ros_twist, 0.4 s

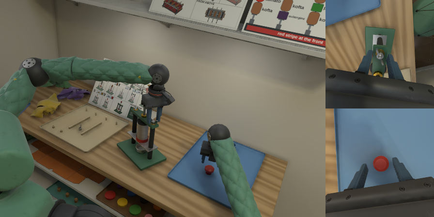R 577 -626 69, 34 -4 -94, -13 -99 0, 60. L 590 -345 234, 0 0 -100, -61 79 0, 35. Base. Camera -399 -463 843, 87 7 -48, 14 -98 11

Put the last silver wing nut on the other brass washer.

right_twist: {linear: {x: -0.001, y: 0.000, z: 0.001}, angular: {x: 0.00, y: 0.00, z: 0.00}}
right_gripper: {position: 0.060}
left_twist: {linear: {x: -0.019, y: 0.099, z: 0.094}, angular: {x: -0.01, y: -0.01, z: 0.70}}
left_gripper: {position: 0.035}
cmd_vel: {linear: {x: 0.000, y: 0.000}, angular: {z: 0.000}}
